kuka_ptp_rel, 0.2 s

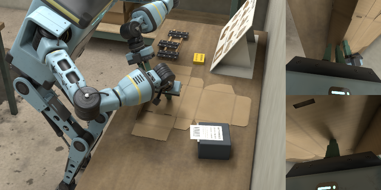R joints 95 39 -67 96 90 -74 -44, 533 -110 18, -1 51 -86, -100 -6 -2, 0. L joints 124 8 -97 117 59 -80 24, 429 -78 74, 45 -23 -86, 89 6 45, 14. Torso joints 348. Base. Camera 920 -1525 1119, -27 75 -60, 94 34 0

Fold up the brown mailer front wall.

R: PTP_REL {A1 0.01, A2 -0.05, A3 -0.02, A4 -0.03, A5 -0.02, A6 -0.01, A7 0.02}
L: PTP_REL {A1 -0.01, A2 0.42, A3 -0.04, A4 0.54, A5 -0.58, A6 0.23, A7 0.00}
L: GRIP(53.6)
